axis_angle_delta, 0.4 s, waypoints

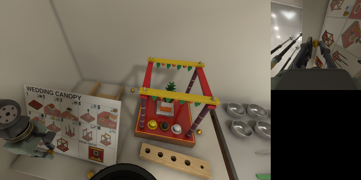R 468 259 874, 0 1 -100, 96 -28 0, 23. Base. Head -14 44. Camera 235 -20 1346, 69 -18 -70, -25 -97 0

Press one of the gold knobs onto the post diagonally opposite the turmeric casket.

position: 0.9 -8.1 8.4; rotation: -0.17 0.06 -0.98 2.1; gripper: 0.0
base: 0.0 0.0 0.0
